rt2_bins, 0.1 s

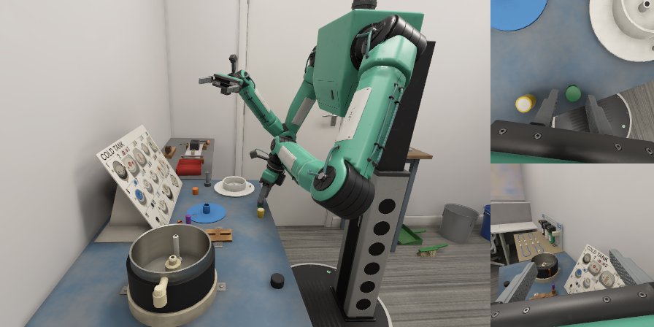R 535 -56 432, 44 89 -8, 88 -42 21, 110. L 347 69 44, 27 -12 -96, -45 -89 -2, 42. Base. Camera 466 941 471, -5 -95 -32, -100 4 4

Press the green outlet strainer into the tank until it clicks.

0 128 128 128 128 128 128 0 129 127 123 128 128 128 158 128 128 128
